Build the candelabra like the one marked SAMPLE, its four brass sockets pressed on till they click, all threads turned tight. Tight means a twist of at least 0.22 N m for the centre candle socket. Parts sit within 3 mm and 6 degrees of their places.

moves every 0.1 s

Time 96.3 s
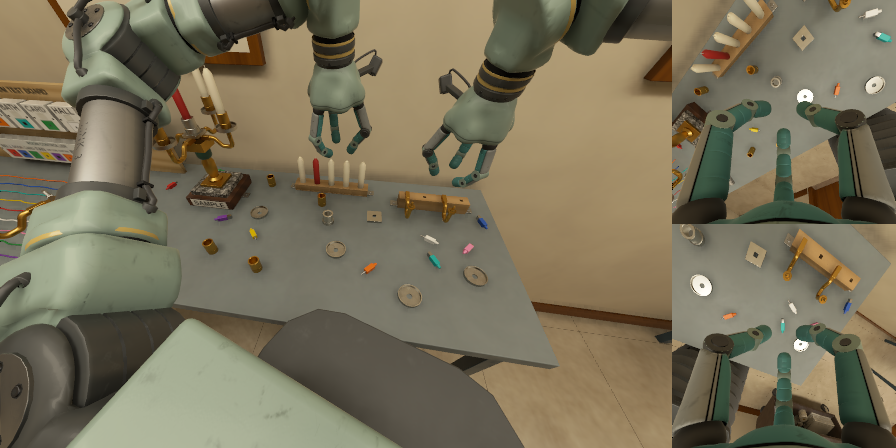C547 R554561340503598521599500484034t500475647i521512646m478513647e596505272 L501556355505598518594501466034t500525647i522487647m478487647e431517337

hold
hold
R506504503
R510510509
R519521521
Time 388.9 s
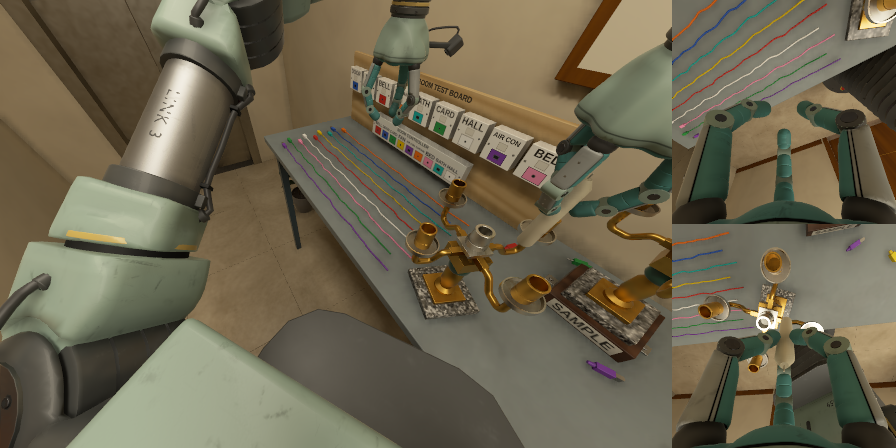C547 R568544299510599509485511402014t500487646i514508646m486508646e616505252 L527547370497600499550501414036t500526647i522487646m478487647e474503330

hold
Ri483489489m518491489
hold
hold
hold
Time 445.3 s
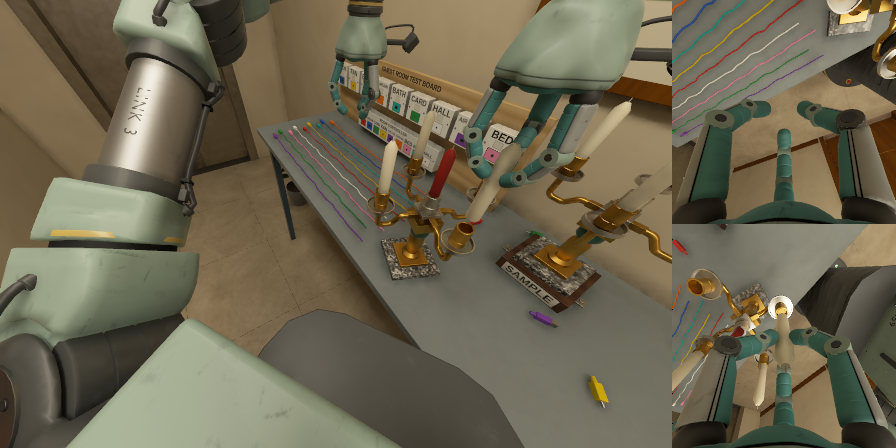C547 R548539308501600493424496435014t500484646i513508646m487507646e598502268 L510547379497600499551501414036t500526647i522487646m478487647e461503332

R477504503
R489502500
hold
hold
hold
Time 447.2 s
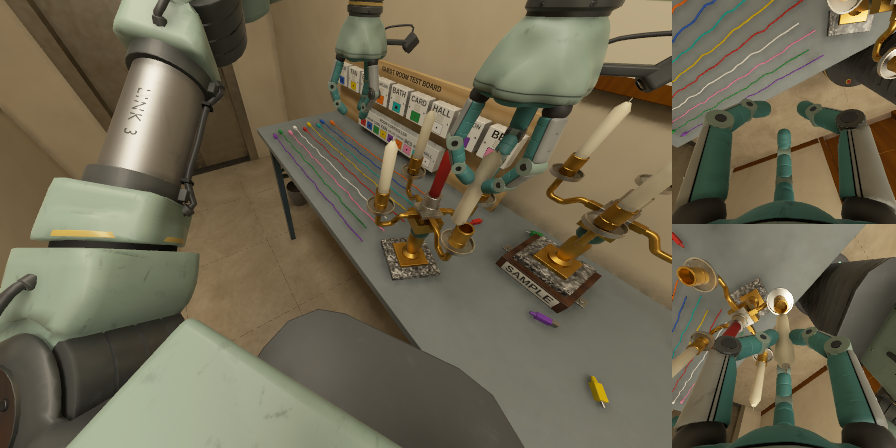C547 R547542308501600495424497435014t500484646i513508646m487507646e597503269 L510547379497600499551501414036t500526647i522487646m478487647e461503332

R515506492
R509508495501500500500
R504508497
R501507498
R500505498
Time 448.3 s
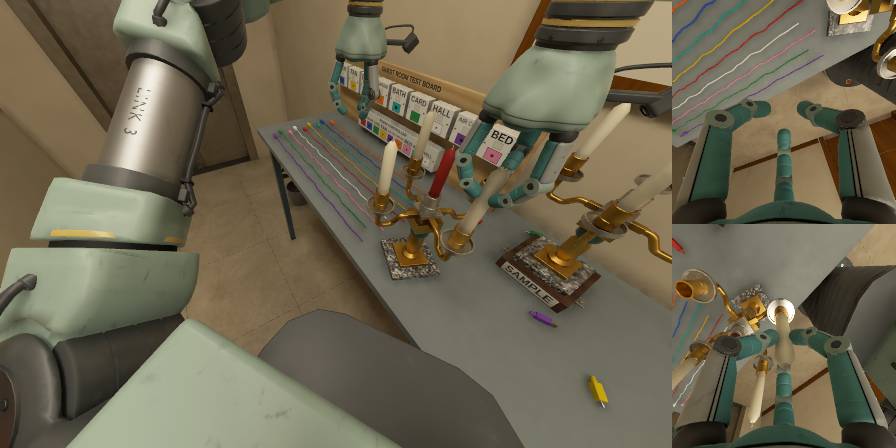C547 R550546307501600496424498435014t500485646i513507645m487507646e602508269 L510547379497600499551501414036t500526647i522487646m478487647e461503333

R501511499
R501511499
R501509499
hold
hold
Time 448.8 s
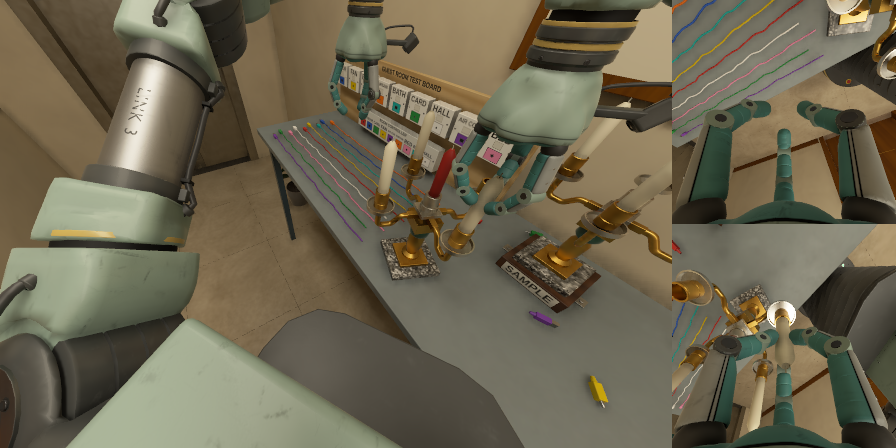C547 R550550307501600496424498435014t500485646i513507645m487507646e603510270 L510547379497600499551501414036t500526647i522487646m478487647e461503333

R500501498i485489491
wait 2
Rt500507497i492495496m508494496
Rt500501500i499500500m501500500
Rt500498500i501501500m499501500
Rt500497500i502501500m498501500
Rt500496500i503501500m497501500
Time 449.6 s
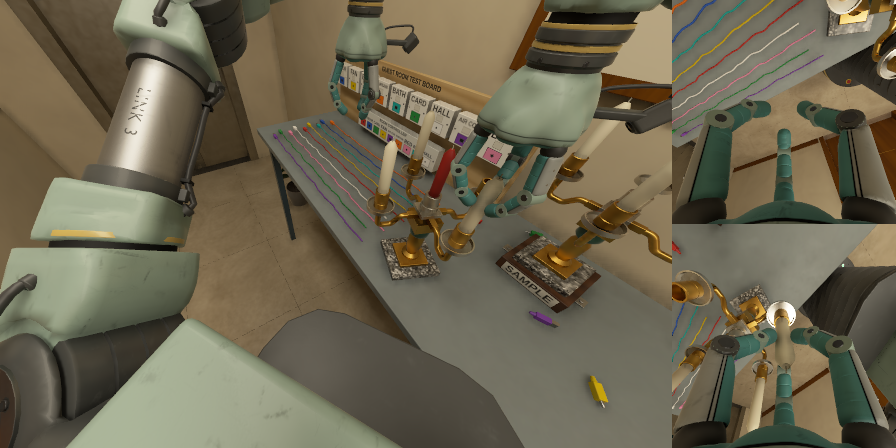C547 R550550307501600496424498435019t500482646i515509646m485508646e604510270 L510547379497600499551501414036t500526647i522487646m478487647e461503333

Rt500493500i506503500m493504500
Rm493504500
Ri504503500
hold
hold
R500498499
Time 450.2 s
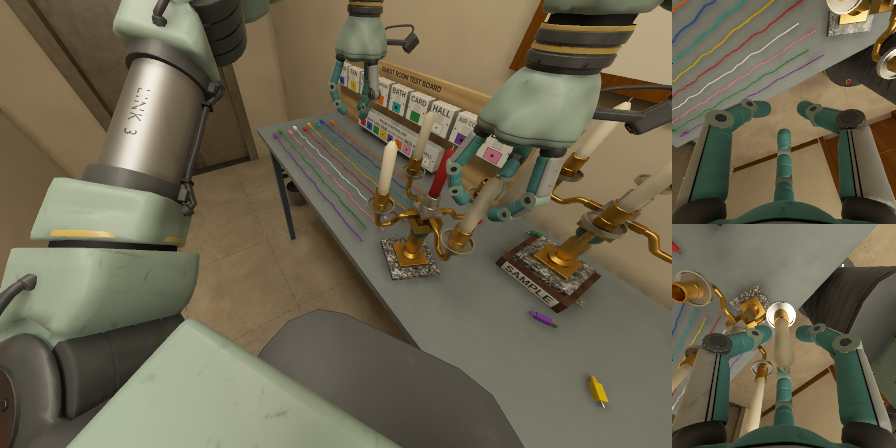C547 R550550307501600496424498435033t500475646i521512646m478512646e604510270 L510547379497600499551501414036t500526647i522487646m478487647e461503333

R500497499
R500491499
R500481498
R501468497501501500500
R504455496501504500500
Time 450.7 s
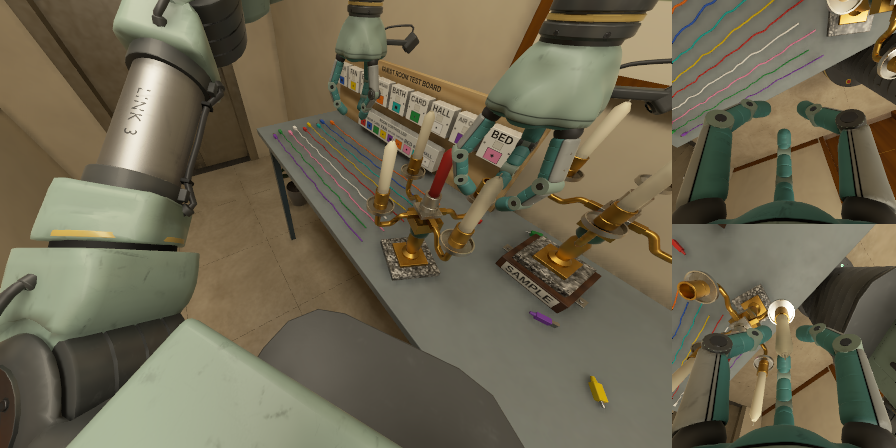C547 R550544306501600496424498435033t500475646i521512646m478512646e602507268 L510547379497600499551501414036t500526647i522487646m478487647e461503332

R514453493501509499500
R528459488501515499500
R543472482501520499500
R557485478501524500500
R565493475501526500500
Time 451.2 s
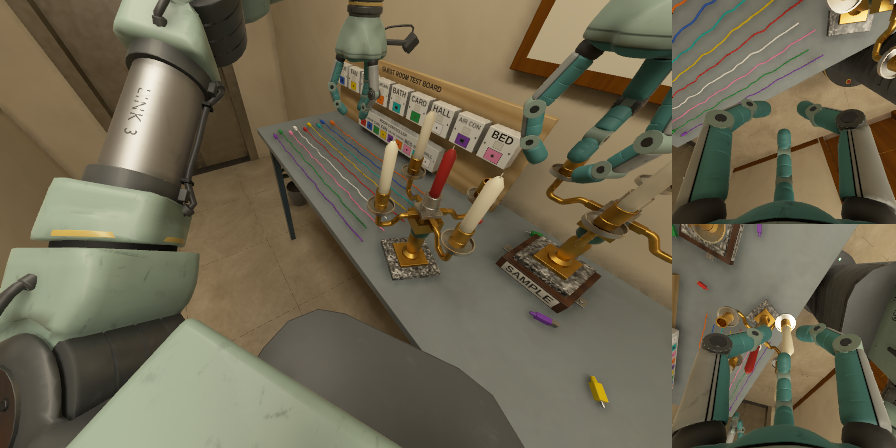C547 R564531302501600497411500455033t500475646i521512646m478512646e606498256 L510547379497600499551501414036t500526647i522487646m478487647e461503333

R569498473501526499500
R569499472500526499500
R568499473500526499500
R567501473500526499500
R566506474501526499500
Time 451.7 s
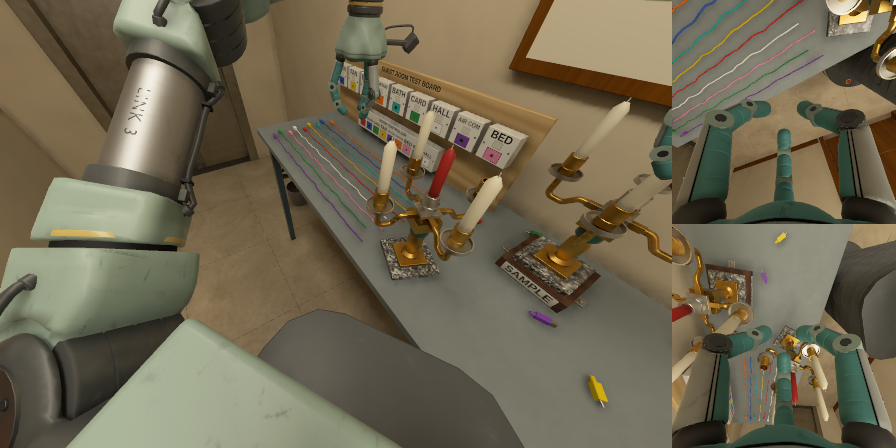C547 R591531292501600497401500489033t500475646i521512646m478512646e619500237 L510547379497600499551501414036t500526647i522487646m478487647e461503333

R564513474501526499500
R562522474501526499500
R560528474501526499500
R559532474500526499500
R558534474500526499500
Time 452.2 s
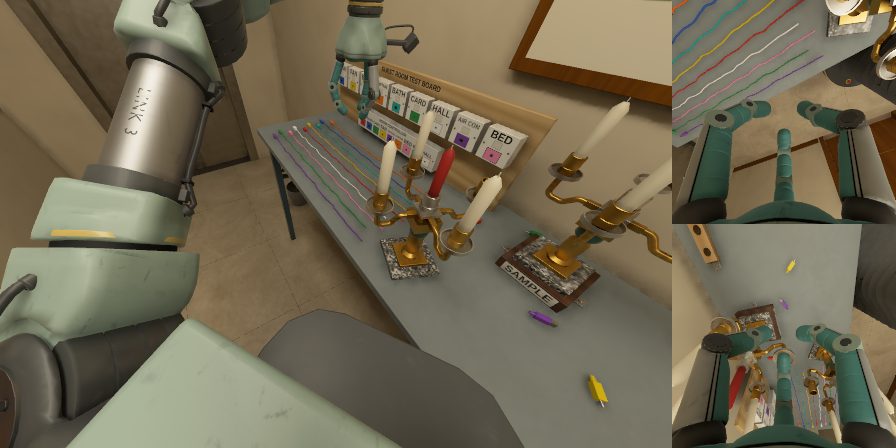C547 R616541282500600498403501525033t500475646i521512646m478512646e629509221 L510547379497600499551501414036t500526647i522487646m478487647e461503333

R558535474500527499500
R558535474501526499500
R558535474501526499500
R558535475501526499500
R558535475500526499500
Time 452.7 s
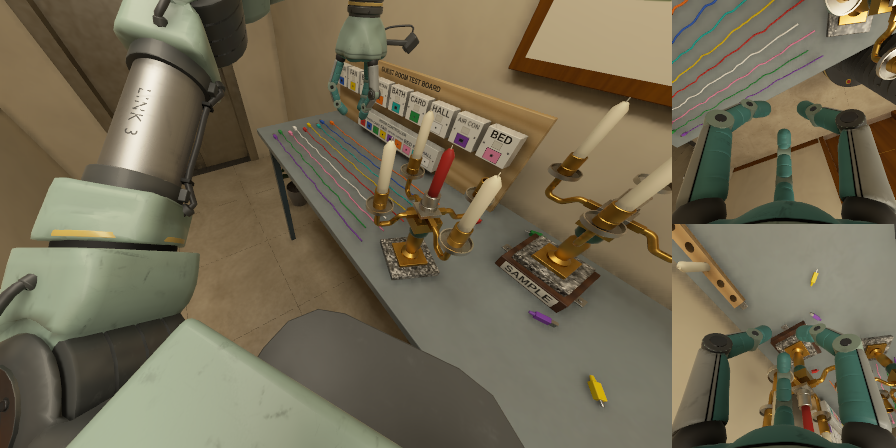C547 R640556272500600499418501557033t500475646i521512646m478512646e636521208 L510547379497600499551501414036t500526647i522487646m478487647e461503333

R558534475500526499500
R557534474500526500500
R557534474501527500500
R557535474501527499500
R558535474501526499500
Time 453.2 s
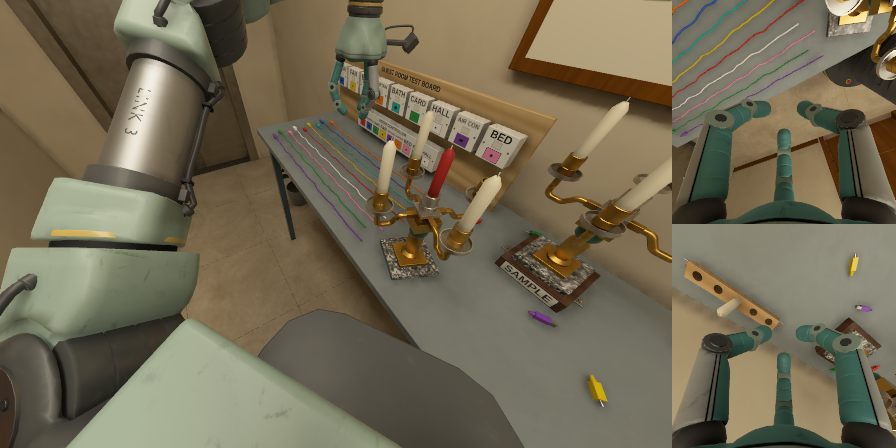C547 R663570262500600500444500583033t500475646i521512646m478512646e638532200 L510547379497600499551501414036t500526647i522487646m478487647e461503333

R558534475501526499500
R557533475500526499500
R555532476500525499500
R547528478500522499500
R536522483501517499500
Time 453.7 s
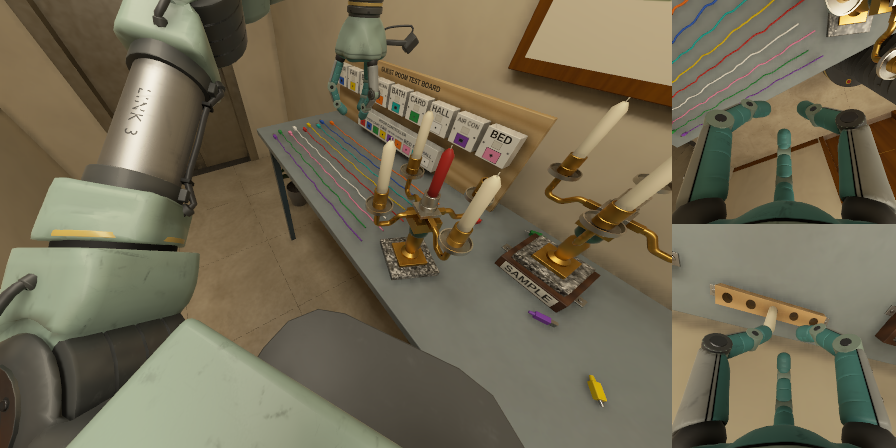C547 R685584253499600500475500597033t500475646i521512646m478512646e639538201 L510547379497600499551501414036t500526647i522487646m478487647e460503333

R523513488501511499500
R512506493
R504501497
hold
hold
hold
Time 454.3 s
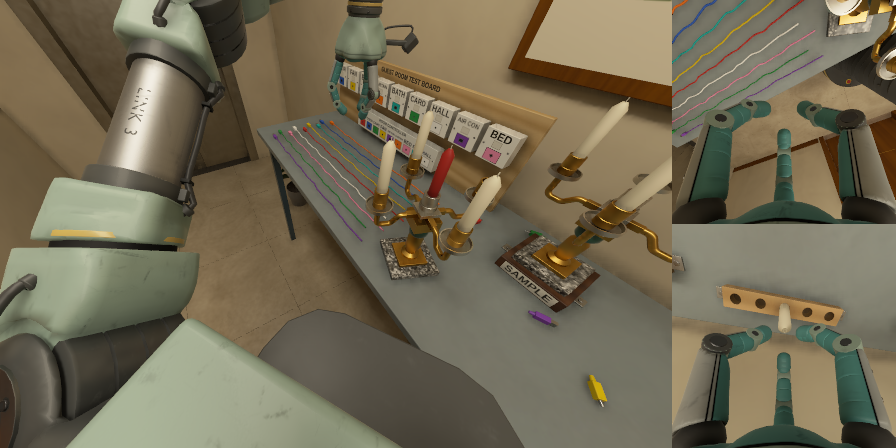C547 R690587251500600501482499598033t500475646i521512646m478512646e640540202 L510547379497600499551501414036t500526647i522487646m478487647e460503333

hold
hold
R497497500
R496497500
hold
R497498500
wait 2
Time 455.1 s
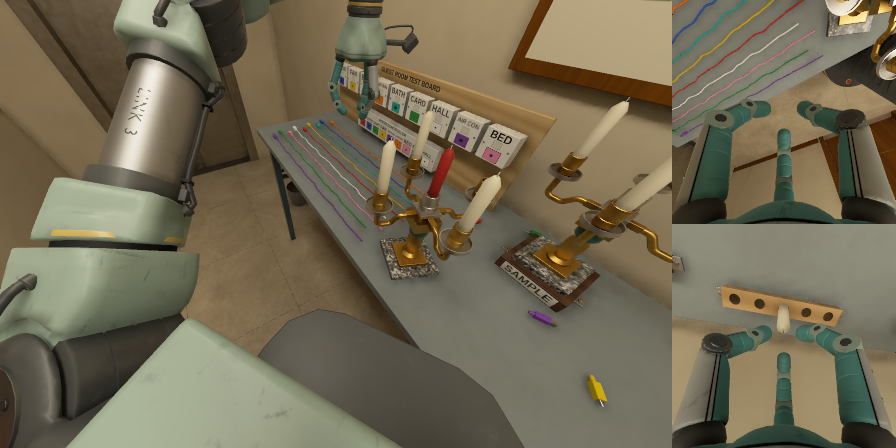C547 R689586251500600501482499598033t500475646i521512646m478512646e640540202 L510547379497600499551501414036t500526647i522487646m478487647e461503333

R498500500500503500500
R499503500500505500500
R499510499500509500500
R499517499499511500500
R498525499500511500500
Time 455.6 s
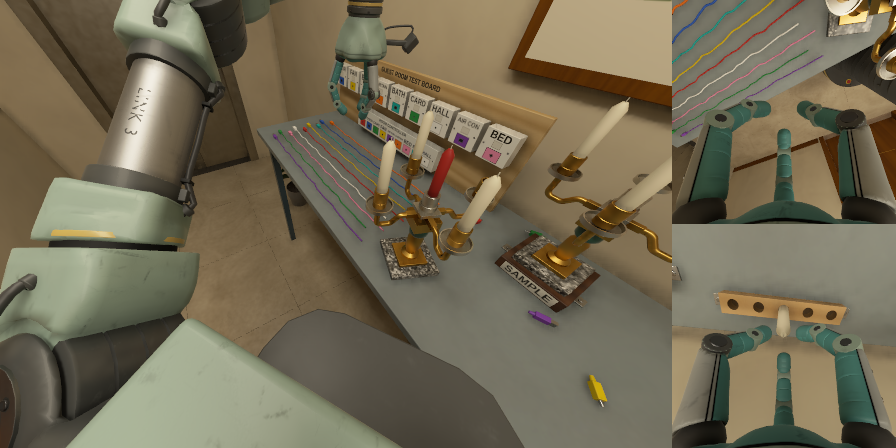C547 R689590252500600500491500600033t500475646i521512646m478512646e640541202 L510547379497600499551501414036t500526647i522487646m478487647e461503333

R498530499500508500500
R498531499500505500500e501511500
R498528499
R498521499
R499513500
